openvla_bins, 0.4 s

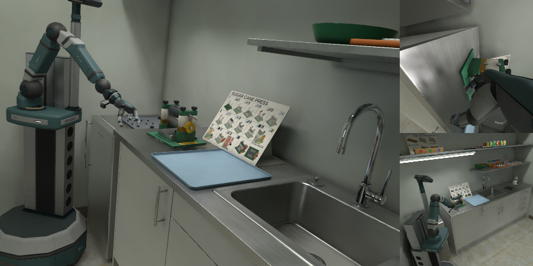R -341 -42 1608, 21 89 -41, 89 0 45, 44, tips 15 7 124, 16 87 125, 6 44 74. Base. Camera 1371, 12 -96 -25

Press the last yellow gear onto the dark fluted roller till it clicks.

128 128 128 128 128 128 116 128 128 128 128 128 128 128 128 128 128 128 134
